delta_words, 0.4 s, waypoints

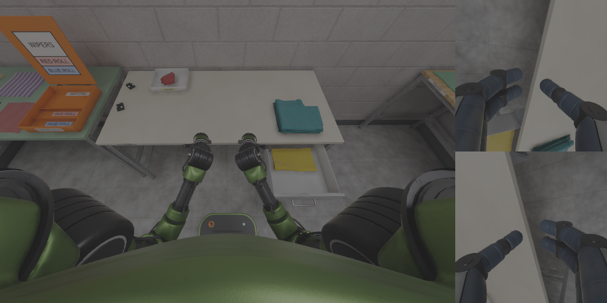R 100 674 391, 7 90 42, -13 43 -90, 20, tips 0 -19 145, 12 19 147, -12 18 146. L -118 674 392, -6 91 42, -12 -42 90, 20, tips 0 19 146, 12 -19 147, -12 -18 147. Base. Head 0 62. Camera 1644, 0 88 47, 100 0 0

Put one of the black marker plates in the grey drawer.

R right 3 near 2 tipaway 0 open 1t500500500i500500500m500500500 L right 3 up 1 near 2 tipaway 0 open 1t500500499i500500500m500500500 B525515517 E500500
